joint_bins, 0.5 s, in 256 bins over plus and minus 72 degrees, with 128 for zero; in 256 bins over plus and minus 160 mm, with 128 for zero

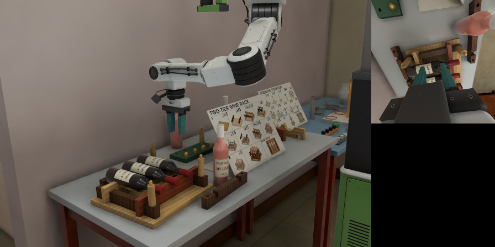R joints -119 72 105 118 -67 -86 84, 521 279 215, 0 -1 -100, -100 -6 0, 38. Torso joints 601. Base. Camera -404 1245 619, 65 -71 -27, -74 -67 -3

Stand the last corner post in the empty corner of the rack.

156 118 125 141 135 115 91 104 128 128 128 128
